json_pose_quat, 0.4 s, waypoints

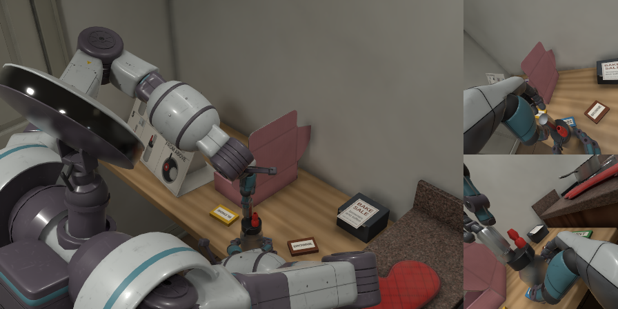R 585 105 68, 73 56 -38, 61 -79 0, 59, tips 22 16 153, 29 96 154, 6 95 154. L 592 129 237, 2 -1 -100, -77 -64 -1, 37, tips 21 -29 153, 34 -86 154, 9 -86 154. Base. Camera -280 -701 1299, 56 57 -60, 69 -72 -3
{"right": {"position": [0.585, 0.105, 0.068], "rotation": [0.181, -0.787, -0.266, -0.526], "gripper": 0.059, "thumb": [0.022, 0.016, 0.153], "index": [0.029, 0.096, 0.154], "middle": [0.006, 0.095, 0.154]}, "left": {"position": [0.592, 0.129, 0.237], "rotation": [0.001, 0.905, -0.425, 0.011], "gripper": 0.037, "thumb": [0.021, -0.029, 0.153], "index": [0.034, -0.086, 0.154], "middle": [0.009, -0.086, 0.154]}, "base": [0.000, 0.000, 0.000]}

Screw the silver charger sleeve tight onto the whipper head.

{"right": {"position": [0.584, 0.105, 0.069], "rotation": [0.181, -0.787, -0.266, -0.527], "gripper": 0.045, "thumb": [0.025, 0.051, 0.146], "index": [0.029, 0.074, 0.151], "middle": [0.006, 0.085, 0.152]}, "left": {"position": [0.593, 0.128, 0.219], "rotation": [-0.007, 0.998, -0.060, 0.004]}}
